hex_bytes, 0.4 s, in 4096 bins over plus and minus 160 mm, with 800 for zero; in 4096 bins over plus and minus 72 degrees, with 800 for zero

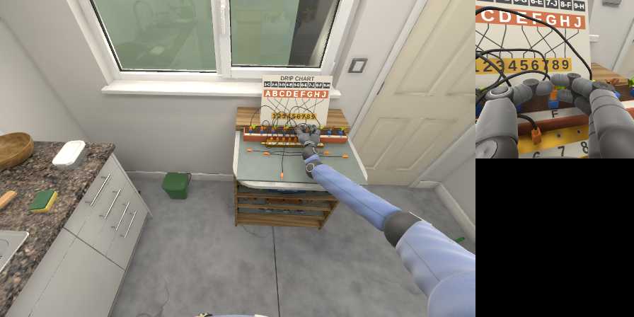R 418 766 973, 22 11 97, 97 2 -23, 0, tips 0 -13 158, 15 2 159, -15 13 160. Base. Camera 1713, 0 73 68, 100 0 0

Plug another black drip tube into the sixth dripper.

800800800800800800DC88006758D58009C789980096B897800800800
